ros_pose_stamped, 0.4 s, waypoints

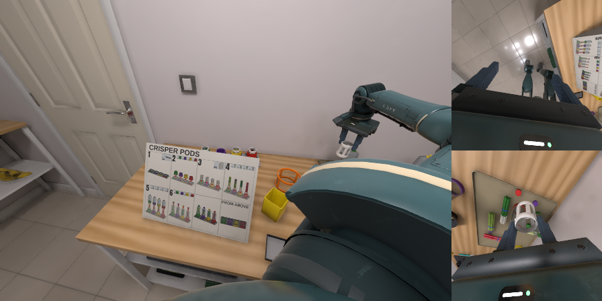R 156 -783 230, -7 -19 -98, 95 -30 -1, 42. L 472 235 385, 0 0 -100, 0 -100 0, 110. Base. Head -41 36. Camera 95 -58 572, 61 -53 -58, -66 -75 0
right_pose: {position: {x: 0.1557, y: -0.7829, z: 0.2295}, orientation: {x: 0.802, y: 0.589, z: -0.086, w: 0.057}}
right_gripper: {position: 0.0424}
left_pose: {position: {x: 0.4719, y: 0.2352, z: 0.3854}, orientation: {x: 1.000, y: 0.000, z: 0.000, w: 0.000}}
left_gripper: {position: 0.1100}
base: {forward: 0.0000, left: 0.0000, turn_left: 0.000}
head: {pan: -0.716, tilt: 0.625}

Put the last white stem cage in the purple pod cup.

right_pose: {position: {x: 0.1568, y: -0.7823, z: 0.2298}, orientation: {x: 0.801, y: 0.589, z: -0.086, w: 0.057}}
right_gripper: {position: 0.0365}
left_pose: {position: {x: 0.4725, y: 0.2359, z: 0.3850}, orientation: {x: 1.000, y: 0.000, z: 0.000, w: 0.000}}
base: {forward: 0.0147, left: 0.0096, turn_left: 0.149}
head: {pan: -0.718, tilt: 0.625}
